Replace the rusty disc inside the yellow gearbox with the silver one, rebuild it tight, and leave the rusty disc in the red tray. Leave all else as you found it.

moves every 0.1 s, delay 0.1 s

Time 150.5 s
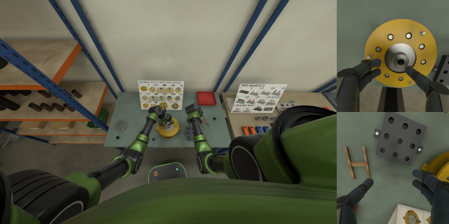C560 R561724357498600499407498463080t500451645i512548647m488548646e552656263 L498724346499600500600501499048t500533645i512468646m488468646e454651265 E489560

R561503524501518498500 L510502501500503499500
R547508518500514499500
R532512512500510499500
R517510506
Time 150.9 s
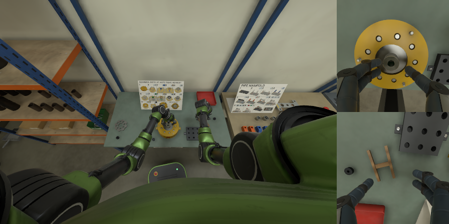C560 R580727364499600499402499482080t500451645i512548647m488548646e555654276 L502725347500600500600500495048t500533645i512468646m488468646e456649268 E489560

hold
hold
hold
R499499499
hold
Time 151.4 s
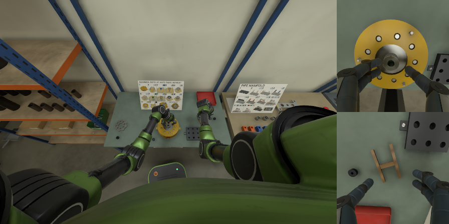C560 R583728365500600500401500484080t500451645i512548647m488548646e556653278 L502725347500600500600500495048t500533645i512468646m488468646e457649268 E489560

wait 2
R498499499 L498500499
hold
R498498498
hold
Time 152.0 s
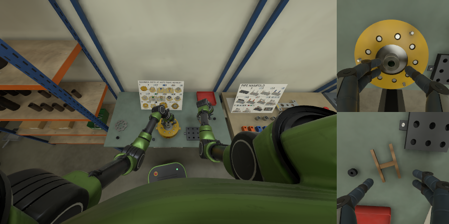C560 R582728365500600500401500484080t500451645i512548647m488548646e555653278 L502725347500600500600500495048t500533645i512468646m488468646e456649268 E489560

hold
R499499499
hold
L499503499
L499510499
L499516499
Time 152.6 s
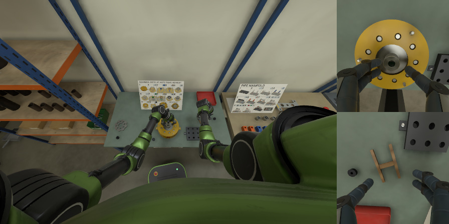C560 R582728365500600500401500484080t500451645i512548647m488548646e555653278 L502725347500600500600500495048t500533645i512468646m488468646e456649268 E489560

L499520499
L499517499
L498511499
hold
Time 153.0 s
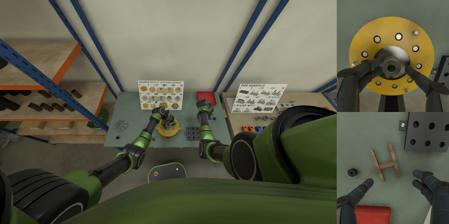C560 R582728365500600500401500484080t500451645i512548647m488548646e555653278 L502732347500600500600500495048t500533645i512468646m488468646e457648271 E489560

hold
Lt500495500i500505500m500504500
hold
Lt500495500m500504500
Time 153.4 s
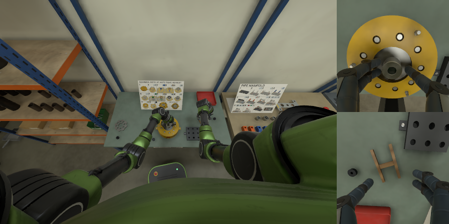C560 R582728365500600500401500484080t500451645i512548647m488548646e555653278 L502732347500600500600500495047t500533645i512469646m488469646e457648271 E489560

Lt500495500i500504500m500504500
Lt500495500i500504500m500504500
Lt500495500i500504500m500504500
Lt500501500i500499500m500504500
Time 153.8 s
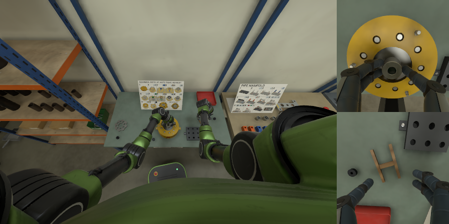C560 R582728365500600500401500484080t500451645i512548647m488548646e555653278 L502732347500600500600500495035t500526646i512474647m488475647e457648271 E489560

Lt500487496i500509498m500509498
Lt500474489i500520494m500519494
Lt500464481i500528489m500527489
Lt500466482m500527489
Lt500467483i500528489m500529489
hold
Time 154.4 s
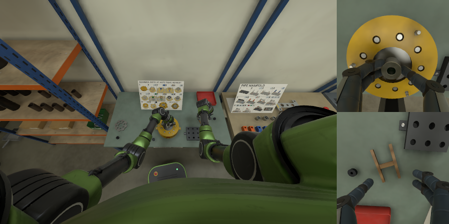C561 R582728365500600500401500484080t500451645i512548647m488548646e555653278 L502733347500600500600500495030t500523644i512476646m488475646e457648271 E489560

hold
hold
hold
L499498498
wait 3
L499490498
R498499498 L499482498
R491499497 L499474499
R481499494501498500500 L499468499
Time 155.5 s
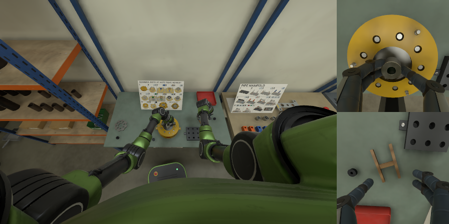C561 R582728365500600500401500484080t500451645i512548647m488548646e555653277 L502731346499600500600501495030t500523644i512476646m488475647e456649268 E489560

R464499490501497500500 L499465499
R450499487500496500500 L497460499
R437499485500495500500 L484464497t500468484i500529488m500529487
R430500483500494500500 L466470495500499500500
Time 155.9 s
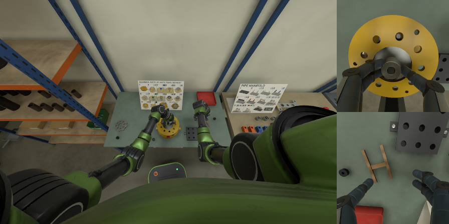C561 R573728363500600500402500482080t500451645i512548647m488548646e553654274 L501722347500600500600500495030t500522644i512476646m488475647e456650267 E489560

R426500482500494500500 L445482492500498501500
R425500482500494501500 L430491489
R424500482500494501500 L421497487500498502500
R424500482500494501500 L418501486
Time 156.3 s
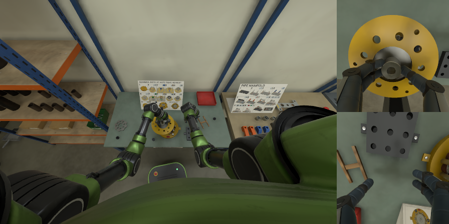C561 R550728358500600500403500475080t500451645i512548647m488548646e549655270 L487716345500600500600500497030t500523644i512476646m488475647e450652261 E489560

R424500482500494501500 L417504487500499502500
R426500482499494501500 L418508487500499502500
R429500483499494501500 L421516488500498503500
R434500484499495501500 L426526488
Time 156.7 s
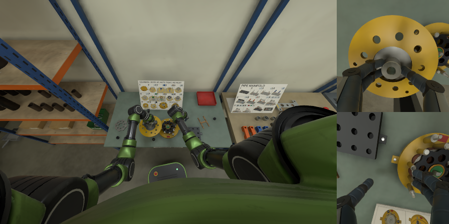C560 R526729353500600501405500469080t500451645i512548647m488548646e545655271 L461718342498600500600502498030t500523644i512476646m488475647e445654255 E489560

R446500487500496501500 L441539490
R460500490500497501500 L459546493
R477499493 L478541496t500468485
R490499496 L491533497t500476490i500522492m500523491
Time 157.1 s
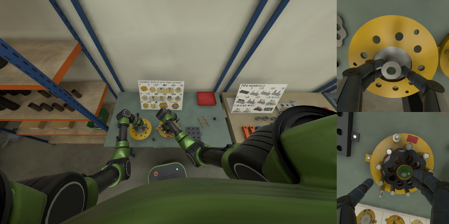C561 R506729349500600500407500464080t500451645i512548647m488548646e539653274 L440732339497600500600503500030t500523644i512476646m488475647e440654257 E489560

L498519499t500491498i500508498m500508498
Lt500501500i500499500m500499500
Lt500502500i500498500m500498500
Lt500503500i500497500m500497500
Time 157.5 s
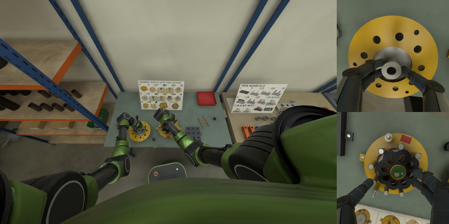C561 R504729348499600500407500463080t500451645i512548647m488548646e538653274 L438738338496600500600504500032t500524645i512475647m488474647e439653258 E489560

Lt500503500i500497500m500497500
Li500497500m500497500
hold
Lt500502500
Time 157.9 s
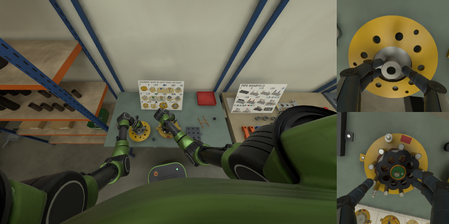C560 R504729349499600500407499463080t500451645i512548647m488548646e538653274 L438739339496600500600504500039t500528645i512471647m488471647e439653259 E489560

Lt500503501
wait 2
L500499499t500501500
Lt500501500
hold
R502500499 L501499500
hold
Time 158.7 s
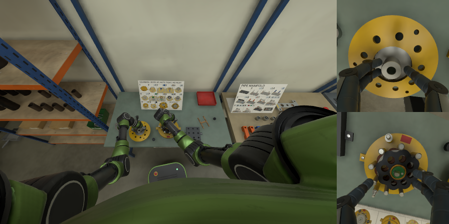C560 R504729349499600500407499463080t500451645i512548647m488548646e538653274 L437739339496600500600504500044t500531645i512470647m488470647e439653259 E489560

hold
L501500499
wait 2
R500505500500499500500 L501489499
R500512500 L501480499t500499500i500501500m500501500
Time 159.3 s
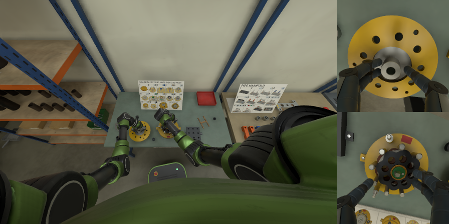C560 R505729349499600500407499463080t500451645i512548647m488548646e538653274 L438739339496600500600504500044t500531645i512470647m488470647e439653259 E489560

R500519500 L500474499
R501523499 L500476498
R501523499 L500483498
R501520499 L501490499
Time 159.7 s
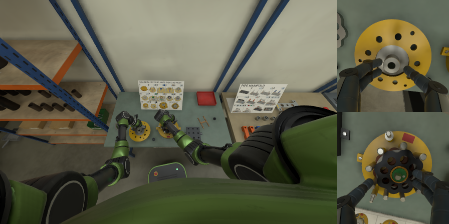C560 R505735349499600500407499462080t500451645i512548647m488548646e537652276 L438731339496600500600504500043t500531645i512471647m488470647e440654256 E489560

R500513499
R500506499
hold
Rt500504500i500496500m500495500
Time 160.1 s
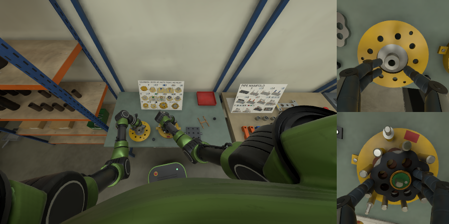C560 R504740349499600500407499462080t500451645i512548646m488548646e536652277 L438730339496600500600504500043t500530645i512471647m488471647e440654256 E489560

R501500499500500500500t500505500i500495500
Rt500505500i500495500m500494500
R501500499t500501500i500495500m500494500
Ri500499500m500499500
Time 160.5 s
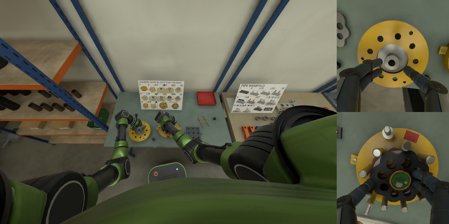C560 R505740349499600500407499462076t500454645i512547646m488546646e536652277 L438730339496600500600504500043t500530645i512471647m488471647e440654256 E489560

Rt500515499i500488500m500489500
Rt500531494i500477498m500477498
Rt500541489i500468495m500468495
Rt500539489
Rt500539489i500466494m500466494
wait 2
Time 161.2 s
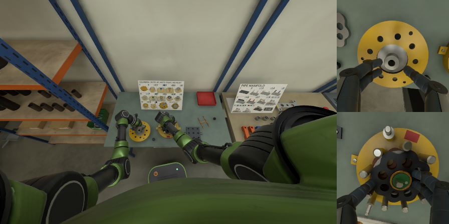C560 R505740349499600500407499462071t500457645i512545646m488545646e536652277 L438730339496600500600504500043t500530645i512471647m488471647e440654256 E489560

R500493499
R500485499
R500477500
R501471500
R504468499
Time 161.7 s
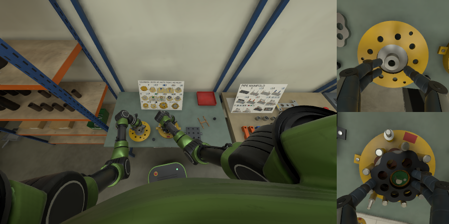C561 R505736349499600500407499462071t500457645i512545646m488545646e537652276 L438730339496600500600504500043t500530645i512471647m488471647e440654256 E489560

R510469497
R524474494500499500500
R539481492500498501500
R553489489
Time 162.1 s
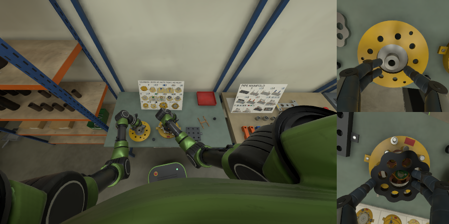C560 R509727348499600500408499462071t500457645i512545646m488545646e540654272 L438730339496600500600504500043t500530645i512471647m488471647e440654256 E489560

R561495488500497500500
R564499487500497500500
R565501487500497500500
R564501487500498500500
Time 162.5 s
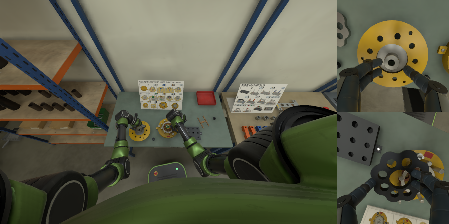C560 R530726344498600499409498459071t500457645i512545646m488545646e551656259 L438730339496600500600504500043t500530645i512471647m488471647e440654256 E489560

R564501486500498500500
R564501486500497500500
R564501486
R564501487501497500500
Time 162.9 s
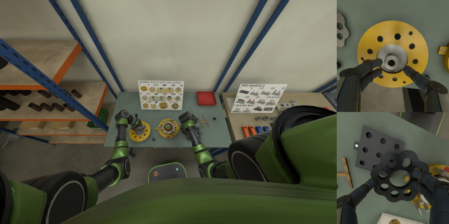C560 R551727340498600499410497456071t500457645i512545646m488545646e554657249 L438730339496600500600504500043t500530645i512471647m488471647e440654256 E489560

R564501487
R564501486500497499500
R564501487
R564502487500497499500
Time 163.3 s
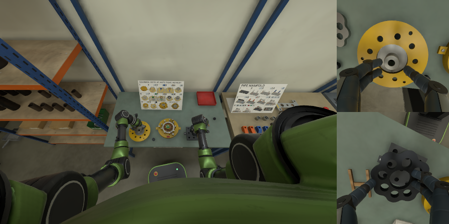C560 R572728336498600499412497453071t500457645i512545646m488545646e552656243 L438730339496600500600504500043t500530645i512471647m488471647e440654256 E489560

R564503487
R564507486500497500500
R563512487
R559520488500498500500
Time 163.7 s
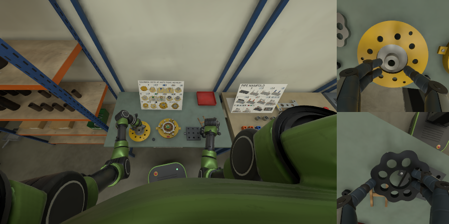C560 R590730332497600498413497451071t500457645i512545646m488545646e550656243 L438730339496600500600504500043t500530645i512471647m488471647e440654256 E489560

R553529490501498499500
R540537492
R527540494
R514535497500499500500
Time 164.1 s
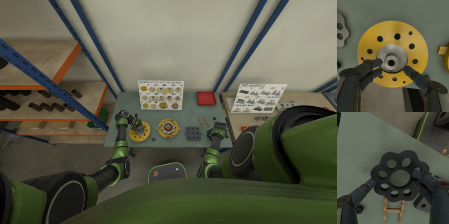C560 R607741329498600499414498449071t500457645i512545646m488545646e551657250 L437730339496600500600504500043t500530645i512471647m488471647e439654256 E489560

R505527498t500530493i500474496m500474496
R501516499t500511499i500491500m500491500
Rt500499500i500501500m500501500
Rt500498500i500502500m500502500
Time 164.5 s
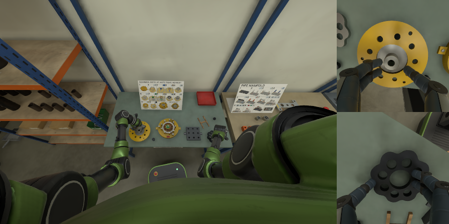C560 R608749328498600499414497449073t500456645i512546647m488546647e552657253 L437730339496600500600504500043t500530645i512471647m488471647e439654256 E489560

Rt500497500i500503500m500503500
Rt500497500
Ri500502500m500502500
Rt500498500i500502500m500502500
hold
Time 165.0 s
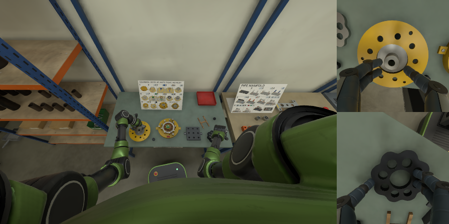C560 R608749329498600499414498448080t500453645i512549647m488549647e553657253 L438730339496600500600504500043t500530645i512471647m488471647e440654257 E489560

Rt500497501
Ri500502500m500502500
hold
Rt500498500
Rm500502499
Ri500502499
R499496499
R499487499
R495474500i500502500m500502500
R488460501500499500500i500501500m500500501
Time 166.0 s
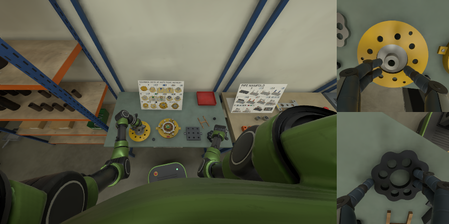C560 R608747329498600499414497449083t500451645i512550646m488551646e552657252 L438730339496600500600504500043t500530645i512471647m488471647e439654256 E489560

R472456503500496500500t500509501i500490501m500490501
R453461507500494500500t500513500i500487500m500487500
R437471509500492500500t500512500i500487500m500488500
R427482512500490500500t500505500i500489500m500489500
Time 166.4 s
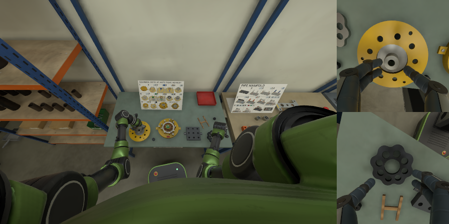C560 R599734331498600499416498445065t500460646i512542647m488542647e549656245 L438730339496600500600504500043t500530645i512471647m488471647e440654257 E489560

R423489512501490500500t500505500i500495500m500495500
R422494512501489500500t500503500i500495500m500495500
R421496513501489500500t500510498i500494499m500494499
R421497513500489501500t500501500i500498500m500498500
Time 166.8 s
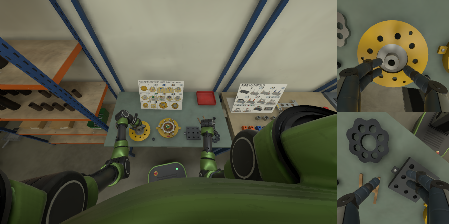C560 R578730334500600499422499437053t500465646i512535646m488535647e551656240 L438730339496600500600504500043t500530645i512471647m488471647e440654257 E489560

R421497513500490501500
R421496513500490501500
R420496513500490501500
R420496512500489501500
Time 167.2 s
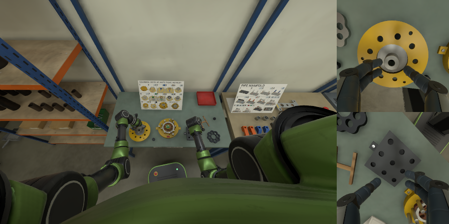C560 R549729340500600499431500428049t500466645i512533646m488533646e555656245 L438730339496600500600504500043t500530645i512471647m488471647e440654257 E489560

R420496512500489501500
R420496513501489501500
R422497513501490501500
R424497512500490501500
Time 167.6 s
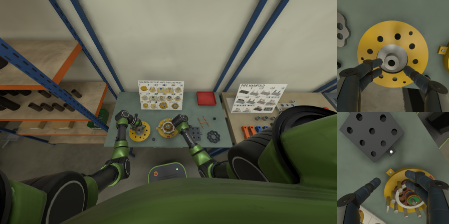C560 R524728344501600500440500420050t500466645i512533646m488533647e552657256 L438730339496600500600504500043t500530645i512471647m488471647e440654256 E489560

R435499510500491501500
R450503508500493501500
R468505504
hold
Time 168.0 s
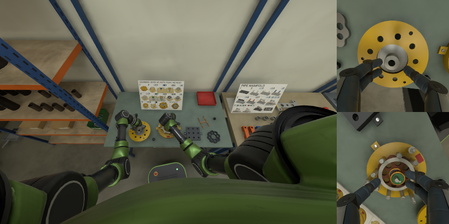C560 R504728348500600500448500415050t500466645i512533646m488533647e545656265 L438730339496600500600504500043t500530645i512471647m488471647e440654256 E489560

R494501500
hold
hold
hold
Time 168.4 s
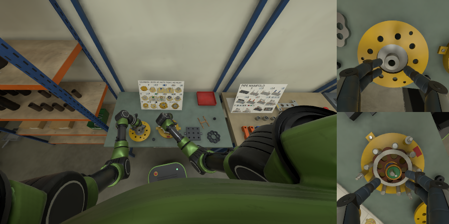C560 R501729348500600500449500414050t500466645i512533646m488533647e544655266 L438730339496600500600504500043t500530645i512471647m488471647e440654256 E489560

R501506499
R501512499
R501520499
R501523499
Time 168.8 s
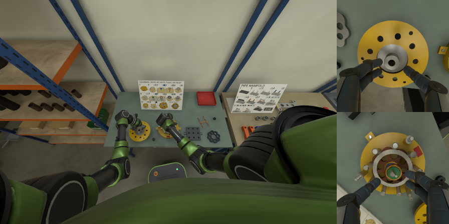C560 R501731348500600500449500414050t500466645i512533646m488533647e544655266 L438730339496600500600504500043t500530645i512471647m488471647e440654256 E489560

R501523499
R501520499
R501513499
hold
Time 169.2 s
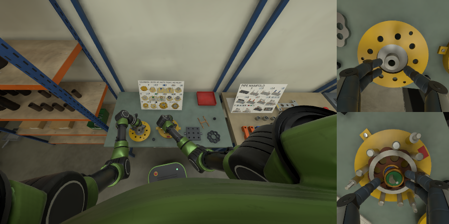C560 R501738348500600500449500414050t500466645i512533646m488533647e543655267 L438730339496600500600504500043t500530645i512471647m488471647e440654256 E489560

hold
Rt500504500i500496500m500496500
Rt500505500i500495500m500495500
Rt500505500
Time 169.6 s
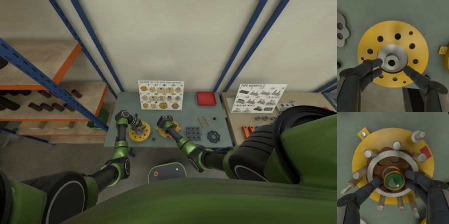C560 R501739348500600500449500414045t500469646i512530646m488530647e542655268 L438730339496600500600504500043t500530645i512471647m488471647e440654256 E489560

Rt500505500i500495500m500495500
Rt500505500i500495500m500495500
Rt500505500i500500501m500500501
Rt500506498i500495499m500495499
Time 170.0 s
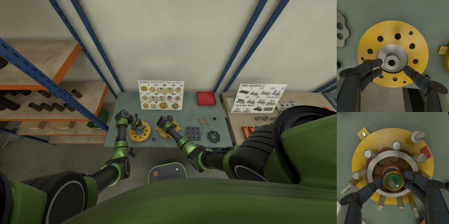C560 R501739348500600500449500414038t500472646i512527647m488528647e542655268 L438730339496600500600504500043t500530645i512471647m488471647e440654256 E489560

Rt500520492i500484495m500484495
Rt500531485i500473490m500473490
Rt500534483i500471488m500470488
Ri500470488m500470488
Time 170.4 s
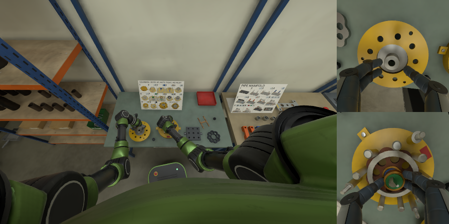C560 R501740348500600500449500414034t500476644i512527646m488527647e542655268 L438730339496600500600504500043t500530645i512471647m488471647e440654256 E489560

R500499499m500469488
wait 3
R500492499 L506494500500499500500
R500484499 L514489501500498500500
R500477499 L531488503500495500500
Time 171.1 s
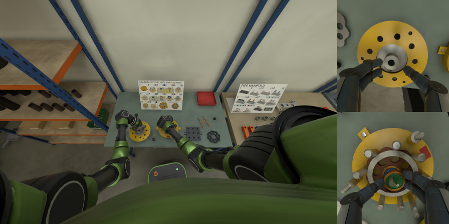C560 R501739348500600500449500414034t500476644i512527646m488527646e542655268 L439729339496600500600504500043t500530645i512471647m488471647e440654256 E489560

R502473499 L547490506500493499500
R510472500500501500500 L561494507500491499500
R522473501500502500500 L570497509500489499500
R542480502500504500500 L574499509501488498500
